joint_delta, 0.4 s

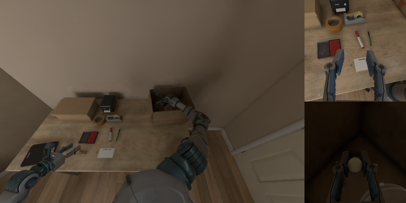R joints 20 62 -24 80 -105 48 -17, 552 -513 985, 59 16 -79, 26 -97 0, 21. L joints 46 69 -46 122 -96 47 -6, 486 204 1180, 50 -61 -62, -78 -63 0, 44. Torso joints 528. Base. Head -38 49. Camera 46 -49 1828, 51 -40 -76, -62 -78 0

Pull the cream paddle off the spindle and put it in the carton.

R500498499498500499498534 B500500500
